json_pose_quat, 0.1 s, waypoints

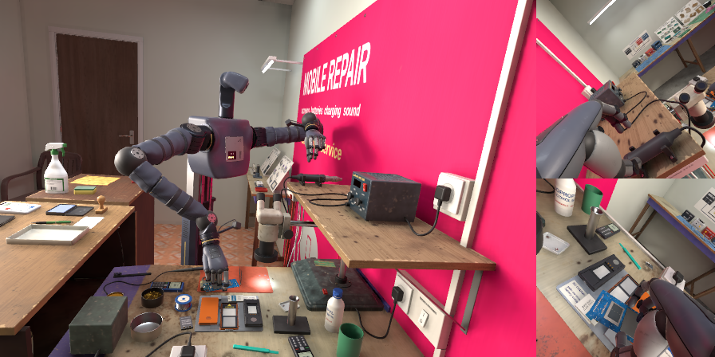R 445 -385 59, 3 9 -100, 87 -49 -1, 26, tips 17 19 107, 16 75 108, 7 45 63, -10 42 56, -22 42 51. L 490 60 469, 23 -25 -94, -63 70 -34, 46, tips 15 -16 124, 24 -77 126, 6 -77 125, -10 -40 66, -21 -39 59. Base. Camera 1062 -1046 630, -56 80 -21, 80 59 9
{"right": {"position": [0.445, -0.385, 0.059], "rotation": [0.029, -0.863, -0.503, -0.035], "gripper": 0.026, "thumb": [0.017, 0.019, 0.107], "index": [0.016, 0.075, 0.108], "middle": [0.007, 0.045, 0.063], "ring": [-0.010, 0.042, 0.056], "little": [-0.022, 0.042, 0.051]}, "left": {"position": [0.490, 0.060, 0.469], "rotation": [0.063, -0.351, 0.921, -0.160], "gripper": 0.046, "thumb": [0.015, -0.016, 0.124], "index": [0.024, -0.077, 0.126], "middle": [0.006, -0.077, 0.125], "ring": [-0.010, -0.040, 0.066], "little": [-0.021, -0.039, 0.059]}, "base": [0.000, 0.000, 0.000]}

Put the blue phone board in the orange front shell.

{"right": {"position": [0.451, -0.398, 0.059], "rotation": [0.026, -0.900, -0.434, -0.038], "gripper": 0.011, "thumb": [0.017, 0.028, 0.105], "index": [0.018, 0.065, 0.105], "ring": [-0.010, 0.043, 0.056], "little": [-0.021, 0.041, 0.051]}, "left": {"rotation": [0.060, -0.351, 0.920, -0.163], "little": [-0.022, -0.039, 0.059]}}
